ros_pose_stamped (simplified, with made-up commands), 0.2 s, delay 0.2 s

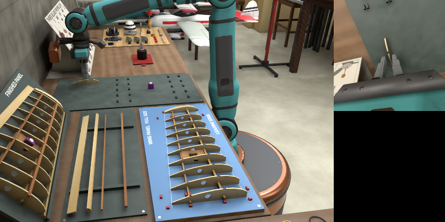R 642 -90 36, 0 0 -100, 4 100 0, 16. Camera 536 1162 538, -16 -86 -49, -98 19 0
pose: {position: {x: 0.6417, y: -0.0898, z: 0.0358}, orientation: {x: 0.021, y: 1.000, z: 0.001, w: 0.001}}
gripper: {position: 0.0165}

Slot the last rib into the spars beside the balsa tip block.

pose: {position: {x: 0.6409, y: -0.0893, z: 0.0244}, orientation: {x: 0.021, y: 1.000, z: 0.001, w: 0.001}}
